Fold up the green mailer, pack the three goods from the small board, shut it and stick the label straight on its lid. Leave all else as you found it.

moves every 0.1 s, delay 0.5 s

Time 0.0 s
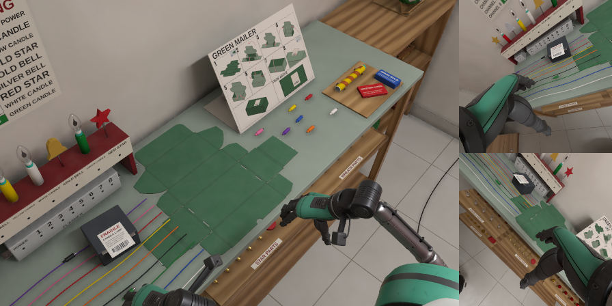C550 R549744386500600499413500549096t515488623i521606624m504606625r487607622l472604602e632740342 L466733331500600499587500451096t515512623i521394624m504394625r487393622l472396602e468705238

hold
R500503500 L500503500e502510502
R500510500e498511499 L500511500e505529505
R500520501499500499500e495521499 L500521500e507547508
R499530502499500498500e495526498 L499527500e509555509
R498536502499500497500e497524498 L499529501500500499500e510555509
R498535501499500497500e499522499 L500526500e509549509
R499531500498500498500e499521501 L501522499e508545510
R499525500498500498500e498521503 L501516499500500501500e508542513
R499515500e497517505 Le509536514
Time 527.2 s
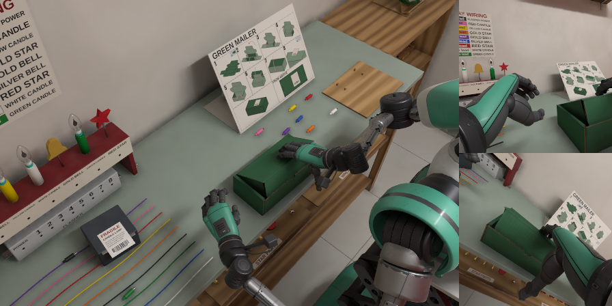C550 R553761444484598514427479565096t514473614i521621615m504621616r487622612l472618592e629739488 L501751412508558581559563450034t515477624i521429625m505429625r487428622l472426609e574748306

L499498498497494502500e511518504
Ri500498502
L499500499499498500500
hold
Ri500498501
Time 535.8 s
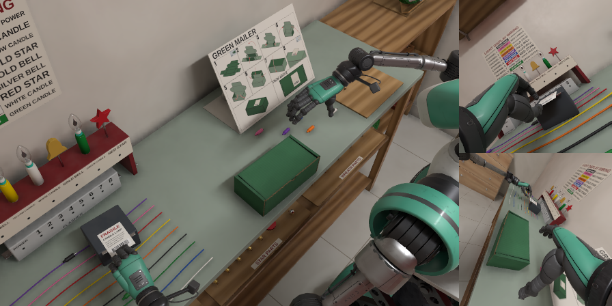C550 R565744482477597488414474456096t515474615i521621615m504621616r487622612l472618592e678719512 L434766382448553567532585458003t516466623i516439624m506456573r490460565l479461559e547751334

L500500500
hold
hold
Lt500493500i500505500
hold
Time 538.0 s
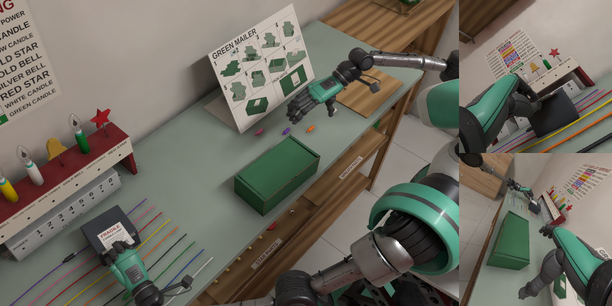C550 R565744483477597488414474456096t515474615i521621615m504621616r487622612l472618592e678719512 L430769389446547570528588463000t515459624i516446626m506456571r491460562l479461556e540749346

L496479505e498496494
L496476506
L500473507
L514477509500499500500
L532485513
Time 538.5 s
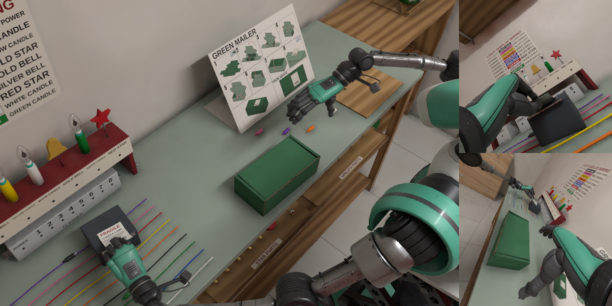C550 R565744482477597488414474456096t515474615i521621615m504621616r487622612l472618592e678719512 L428763390446547570528588463000t515459625i517448626m506456567r490459560l479459554e540749345

L546493515500499500500t501492497i501504498r500499499
L552497516501499501500e542522470
L554499516501498501500e542517472
L554500517e540513476
L553499517500499500500e537509479
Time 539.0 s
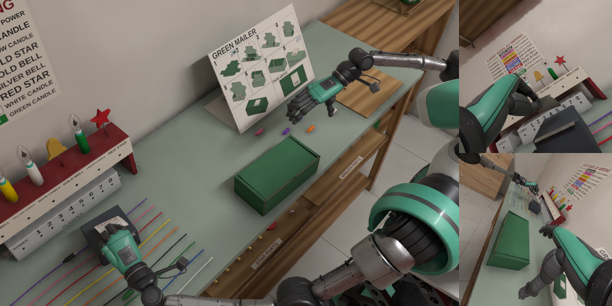C550 R565744483477597488414474456096t515474615i521621615m504621616r487622612l472618592e678719512 L430751394446547569529588462000t515460625i517449625m506456567r490459560l479459554e545752338

L553500517500499500500e535505479
L553500517500499500500
L553500517500499500500
L553500517500499500500
L553500517501499500500
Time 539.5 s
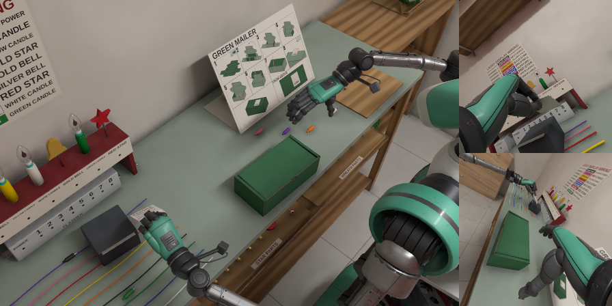C550 R565744483477597488414474456096t515474615i521621615m504621616r487622612l472618592e678719512 L454750401443547568529588464000t515460625i517449625m506456567r490458559l479459554e562759326

L553500518501499500500
L552500519500499500500
L551501523e514492489
L549501526500500500500e509497495
Re501496501 L547502530e504503502
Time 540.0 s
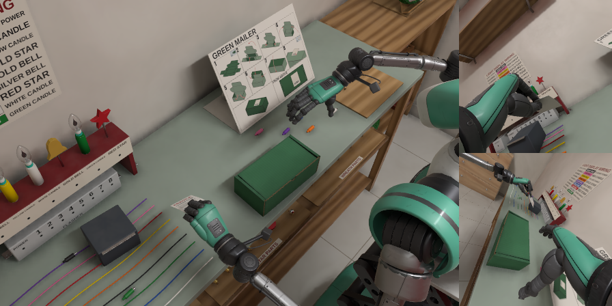C550 R565744482477597488414474456096t515474615i521621615m504621616r487622612l472618592e678719512 L484750411441547566531588464000t515460625i517449625m506456567r490458559l479459554e582759314

L544502533500500500500e497506507
L542502536e495511513
L541502537e496516520
L542503538e501520525
L542503538e506522529
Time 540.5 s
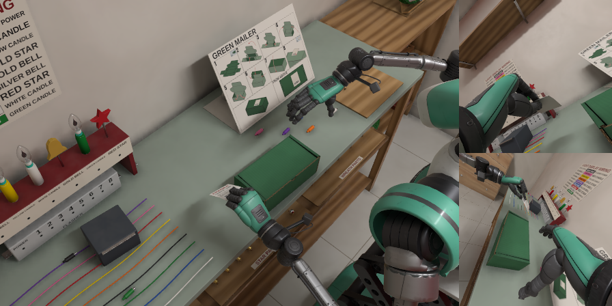C550 R565744482477597488414474456096t515474615i521621615m504621616r487622612l472618592e678719512 L507750420440547565531588465000t515460625i517449625m506456567r490458559l479459554e588756309

L541503537e511522532
L538503535
L525501523
Lt502491497i500503499
L501500500
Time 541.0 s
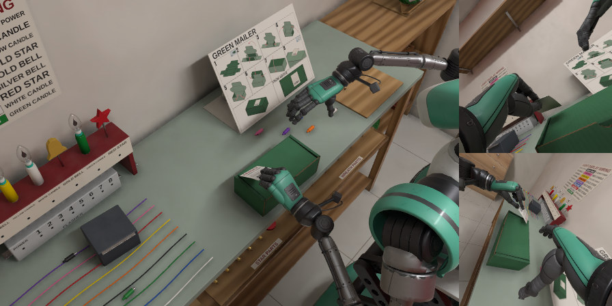C550 R565744482477597488414474456096t515474615i521621615m504621616r487622612l472618592e678718512 L529751438440547565531588466000t515460625i517449625m506456567r490458559l479459554e588762317

hold
hold
hold
R491510491501498498500 L495510501506498496500
R482519481502496496500 L491520502511496492500
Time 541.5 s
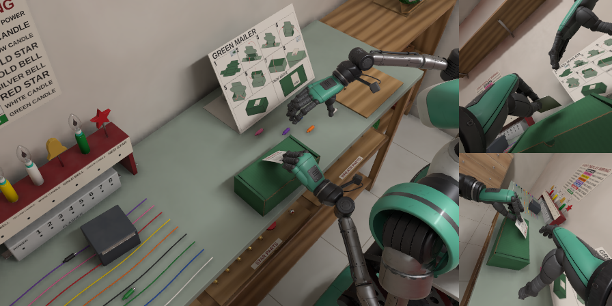C550 R565744483477597488414474456096t515474615i521621615m504621616r487622612l472618592e678718512 L544752452440547565531588465000t515460625i517449625m506456567r490458559l479459554e592770329

R477525475502494494500 L493522501509496493500
R477525476502494494500 L499517498
R477525476502494495500 L503514496
R478524477502494495500 L504513496
R486521485 L503508497
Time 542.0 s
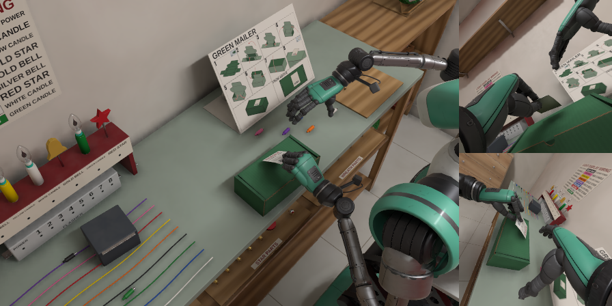C550 R564745482478597488414475455096t515474615i521621615m504621616r487622612l472618592e676719512 L543753451440546566533589468000t515460625i517449625m506456567r490458559l479459554e593770330

R494518495 L501503499
R500518501
R501517501
R500517500
R500517500e501503499
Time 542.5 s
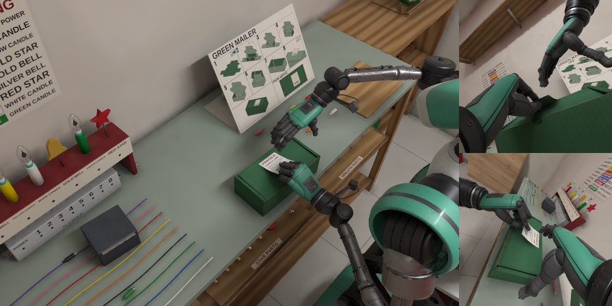C550 R552759468490599490418486444096t515474615i521621615m504621616r487622612l472618592e656724509 L543763450440544567539589476000t515460625i517449625m506456567r490458559l479459554e597770329

R500518500
R501517501
R501516501
hold
Rm499495504
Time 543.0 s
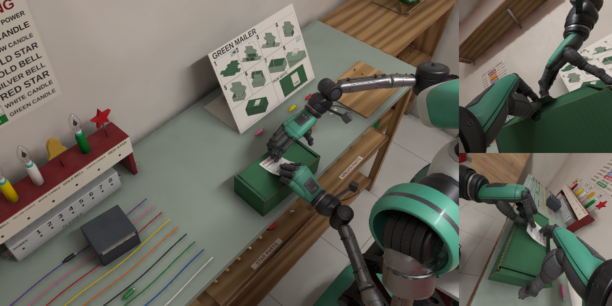C550 R552767468490599490418486444096t515474615i521621615m504621616r487622612l472618592e657727508 L543763450441544567539589476000t515460625i517449625m506456567r490458559l479459554e597770329

Ri500496502m499494504
Ri500495502m498493505
Rm498492505r500499501
R500512499i501494503m498491506
R500514500m498490506
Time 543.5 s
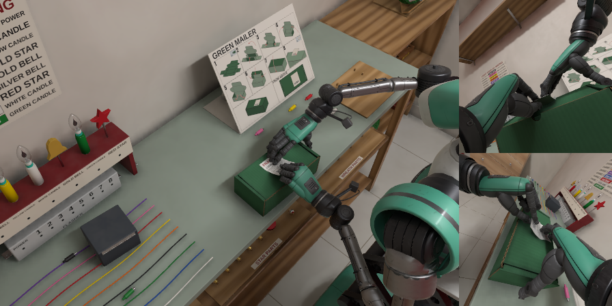C550 R551771468486598488419481445096t515474615i521624613m505626613r488623612l472618592e659729508 L543763450440544567539589476000t515460625i517449625m506456567r490458559l479459554e597770329

Ri501494503m498490506r500499500
R501514500i500494503m498489506
Ri500494504m498488507
Ri500494504m498487507
Ri500493504m498486507
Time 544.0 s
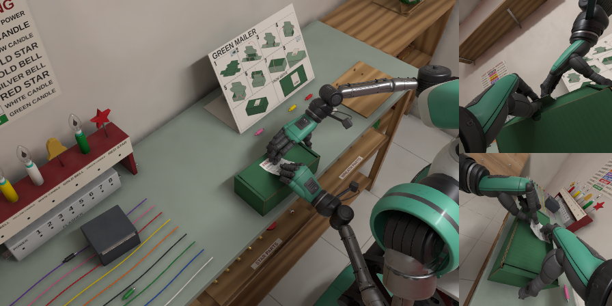C550 R551771468485598488419480445096t515474615i521623613m505625613r488622612l472618592e659729508 L543763450440544567539589476000t515460625i517449625m506456567r490458559l479459554e597770329

Rm497485506
Rr500501500 Lt501492498
Rm497484506 Lt500496499i500501500
Lt500501500i500499500
Rm498484507
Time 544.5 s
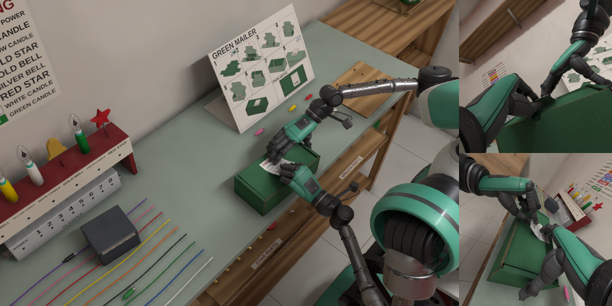C550 R551771468484598487419479445096t514473614i521622614m505625615r488621612l472618592e659730508 L543763450440544567539589476000t515460625i517449625m506456567r490458559l479459554e597770329

Rm498483507 Lt500502500i500498501
Lt500501500
Ri501494503m498482506 Lt500503499i499496500
Lt500508499i498491500m500500503r500500502l500501502
Rm498481506 Lt501509498m500500505r500500503l500502503
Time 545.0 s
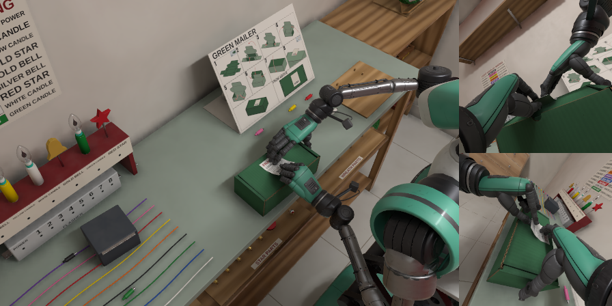C550 R551771468483598487419479445096t514473614i521621615m504624615r488622612l472617592e659730507 L543763450440544567539589476000t515461625i517448626m506456567r490458559l479459554e597770329

L499500500t500509499i499493500m500500502r500499504
Rm498481507 Lt500508500m500500502r500500502l501501503
Rt502499500i501495503 Lt499508500m500500502r500500502
Rm498480507 Lt499508501m500501503
Lm500500502r500500502l500500502
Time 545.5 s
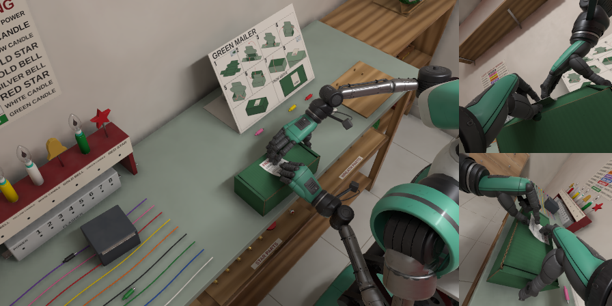C550 R551771468483598487419479445096t514473614i521620615m504624615r488622612l472617592e659730507 L543763450440544567539589476000t515465625i516444626m506456567r490458559l479459554e597770329

Rm498479507 L501502500m500500502r500501501
Lt499508501r500501501
Ri501496502m498478507 L500502501t499508501r500501501
Lr500501501
Lt499508502
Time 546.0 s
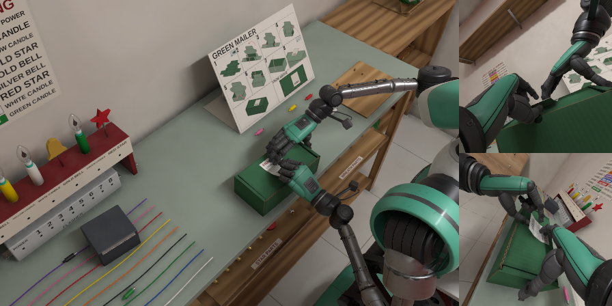C550 R551771468483598487420479444096t515472614i521620615m504624615r488622612l472617592e659730507 L542762450440544567539589477006t516469623i515438626m507457573r490458564l479461558e597770329

Rm498477507 L500502500r500501501
Ri501497501 L500503499
Rt500501500 L501503499
Rm498476507 L501503499
Ri501498501 L501503499
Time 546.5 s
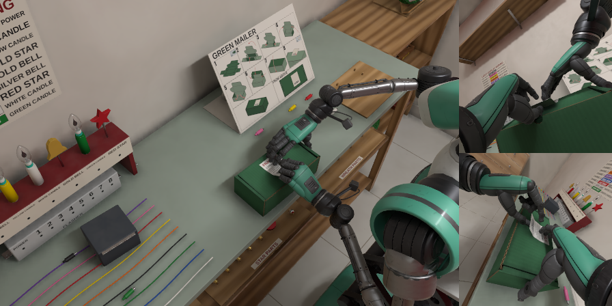C550 R551771468483598487420479444096t516472614i521620615m504623615r488622612l472617592e659730507 L543762450440544567539589476008t515470623i515437626m507457574r490459565l479461559e597770329

Rt500499499 L501503499
Rm499475507 L501503498
Rt500499499i501499501 L502503498t499506501
Ri501499500 L502503498
Rm499474507 L501503498
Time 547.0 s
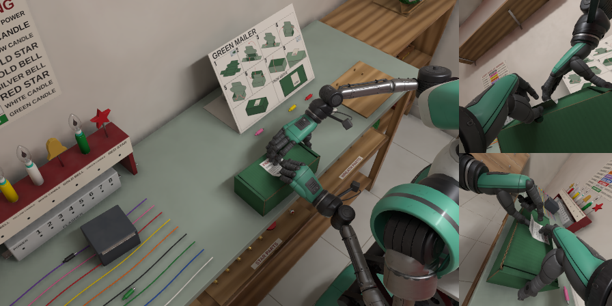C550 R551771468483598488420479444096t516474614i521619615m504623615r488622612l472617592e659730507 L544762449440544567539589477009t515471624i515437626m507457574r490460566l479461560e597770328

Ri501499500 L500503499
hold
Rt503499499i500500501m499473507 Lt498505501
hold
Ri500501500
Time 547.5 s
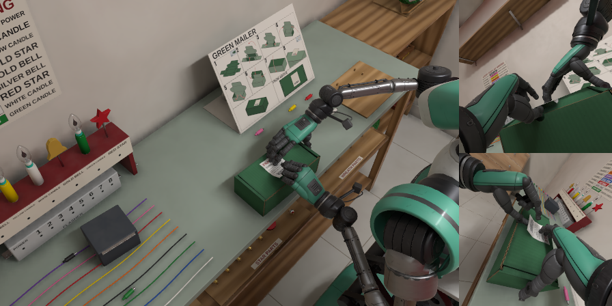C550 R551771468483598488420479444096t514473614i521620615m504623615r488622612l472617592e659730507 L545762448440544567539589477009t515471624i515437626m507457574r490460566l479461560e598769327

Rt504500500
Rm499472507 L500502500
Ri499500500 L502501497
L504500494
Rm499471507 L506498491t499504501
L497496485499501502500
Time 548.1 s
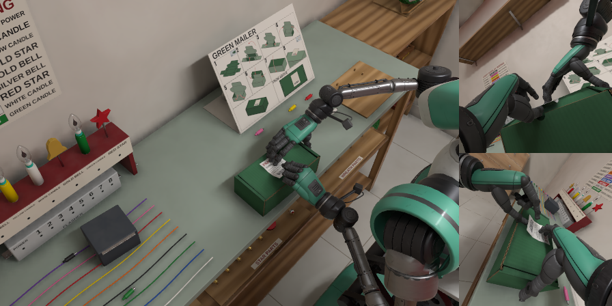C550 R551771468483598488420479444096t513472614i522620615m504623615r488622612l472617592e659730507 L545762448440544567539589477009t515471625i515437626m507457574r490460566l479461560e598769326

L480494476496502505500t499501500
Rm500471507 L465493469494503507500
L456493468495503507500t500495499
L453495469496502504500t501494499
L451497469496500501500
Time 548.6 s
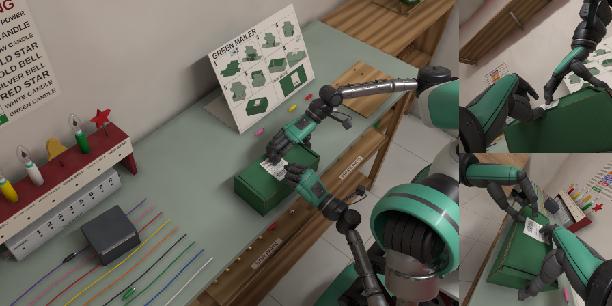C550 R551771468483598488420479444096t516473614i521621615m504623615r488622612l472617592e659730507 L547761445440544567539589476012t514474625i515437626m507457574r490460566l479461560e599767324

R503509502 L451497469496499498500
R504497502 L450495470495499495500
R507490497m500472507 L449492472492499493500
R514491490t500500499 L449487473489499491500
R519495483t499500500m500489503 L449484474487499489500
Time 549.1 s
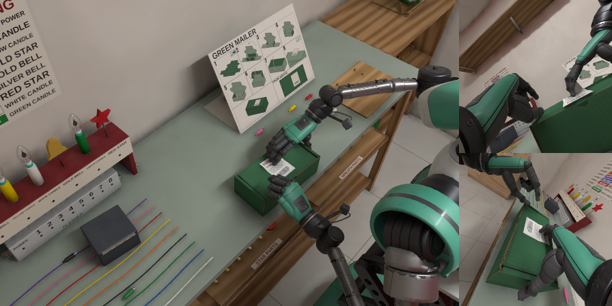C550 R551771468483598488420479444096t516473614i521621615m504622615r488622612l472617592e659730507 L531758431440543567530590468009t514471625i515437626m507457574r490460566l479461560e588756309

R519498480m501501501 L450483476487499488500
R514503484m501507499 L461486484490499491500e469448497
R507509492m501517496 L480492493494499495500e485475501
R503514498m500520495 L494498498e496493500
R502518499m500520495 Le500500500
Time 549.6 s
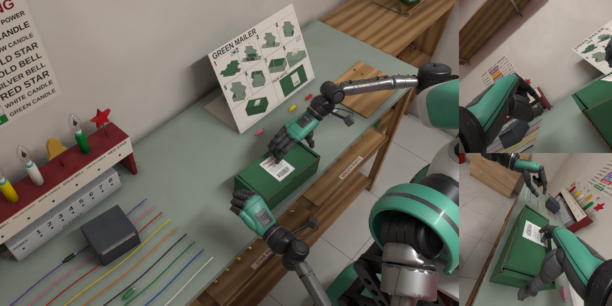C550 R553767466488599489419483444096t516473614i521621615m503599621r488622612l472617592e659727508 L506755416444556561537583458007t515469624i515437626m507457574r490460566l479461560e576739299

R501517499m500515496
Rm500507498
R500508500
Rm500498501r500499500
Rm500496502
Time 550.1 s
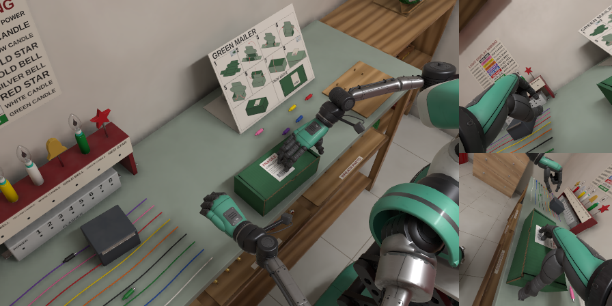C550 R559769460488599489418484445096t515473614i521621615m504615617r488622612l472617592e663728509 L491750409452571552547571447007t515469624i515437626m507457574r490460566l479461560e563718297

Rm500495503
Rm500494503
Rm500493504
Ri500498501m500492504
Rm500491504r499499501
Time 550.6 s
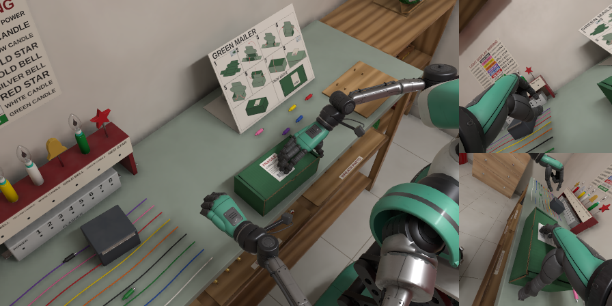C550 R559771460487599489418483445096t515472614i521622614m504628613r488623611l472617592e663729508 L491750409452571552548571448007t515469624i515437626m507457574r490460566l479461560e563718297

Rm500490505 L498501500
Ri501498501m500489505
Rm500488505r500499501
Rm500487505
Rm500486505r500499500
Rm500486505
Rm500485506
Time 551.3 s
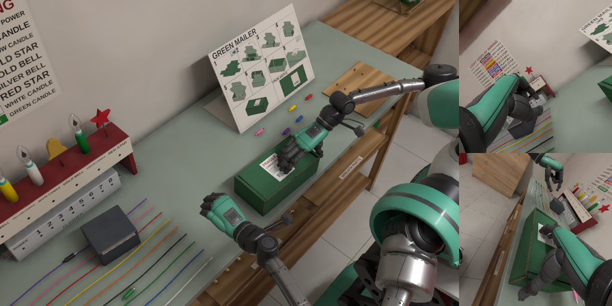C550 R559771460487598489419483445096t515473614i521621614m504626614r487622612l472617592e663729508 L491750408452571552548571448007t515469624i515437626m507457574r490460566l479461560e563718297

Rm500484506
Lt500501500
R502497501i499500500m500483506r500501500 Lt501506500i500494500
R502483501i500501500m500482506 Lt501512500i500488500
R507470507501502497500e504482507 Lt500514500i500486500
R514463515501506500500m500499501 Lt500510500
R525464525500510502500m500510497
R533468531499513504500m500512496
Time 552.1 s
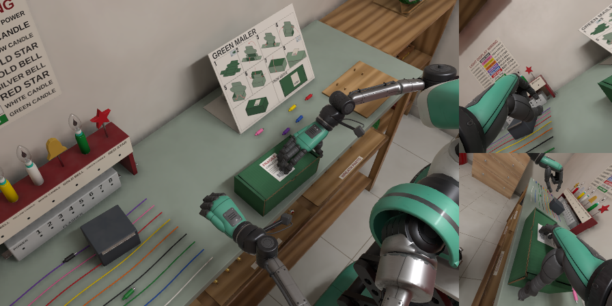C550 R559771460487598489419483445096t515473614i521620615m504625614r487621612l472617592e663729508 L491750408452571552548571448007t515469624i515437626m507457574r490460566l479461560e563718297

R536470535499515505500m500510497 L501499500
R536471536499515504500m500505498
R536471536499515504500
R536472535499515504500
R526480526499511503500
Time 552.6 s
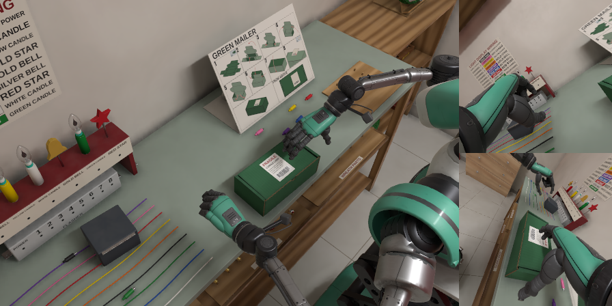C550 R564757466487599491415484451096t515473614i521621615m504612619r487622612l472617592e670722511 L490750409452571552548571448028t515483624i515423626m507457574r490460566l479461560e563718297

R512491512
hold
hold
hold
hold
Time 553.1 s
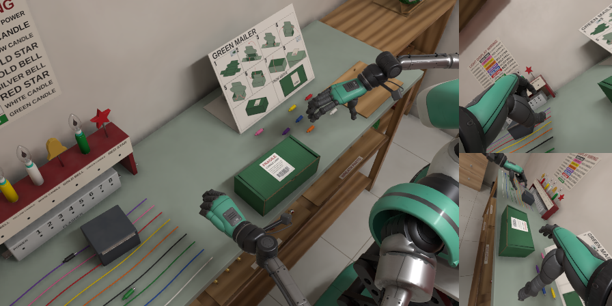C550 R584741485475597494406474478096t515473614i521621615m504621616r487622612l472617592e702711507 L491750409452571552548571448029t515484624i515423626m507457574r490460566l479461560e563718297

hold
L501499500
L501499500
hold
hold
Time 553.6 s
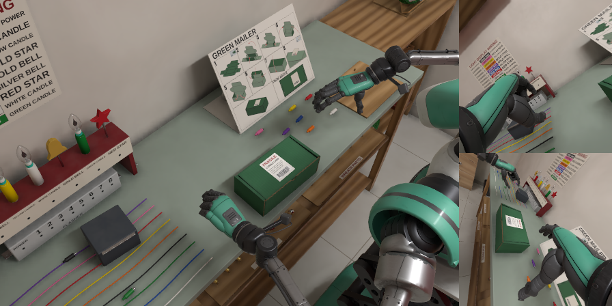C550 R585740487475597494406474479096t515473614i521621615m504622616r487622612l472617592e703711507 L490750409452571552548571448029t515484624i515423626m507457574r490460566l479461560e563718297

hold
hold
hold
hold
hold
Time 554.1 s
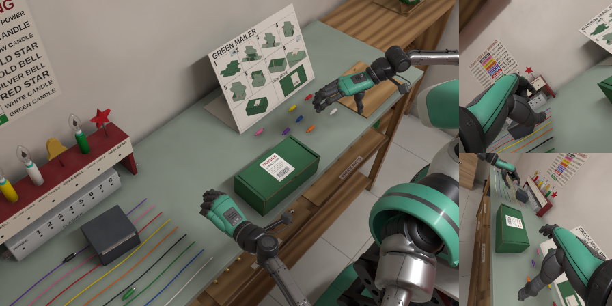C550 R585740487475597494406474479096t515473614i521621615m504622616r487622612l472617592e703711507 L491750409452571552548571448029t515484624i515423626m507457574r490460566l479461560e563718296

hold
hold
hold
hold
hold
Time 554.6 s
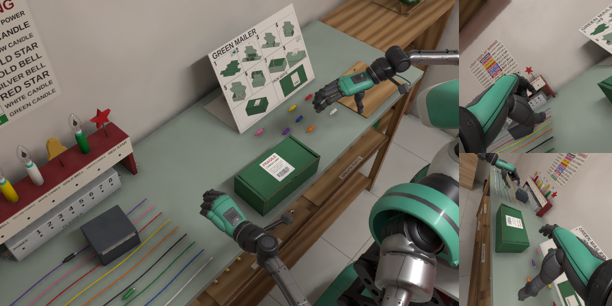C550 R585740487475597494406474479096t515473614i521621615m504622616r487622612l472617592e703711507 L491750409452571552548571448029t515484624i515423626m507457574r490460566l479461560e563718296

hold
hold
hold
hold
hold
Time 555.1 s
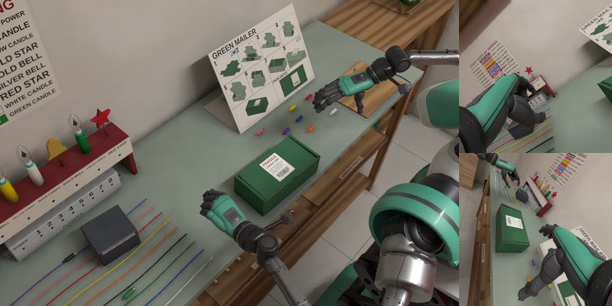C550 R585740487475597494406474479096t515473614i521621615m504622616r487622612l472617592e703711507 L491750409452571552548571448029t515484624i515423626m507457574r490460566l479461560e563718296

done
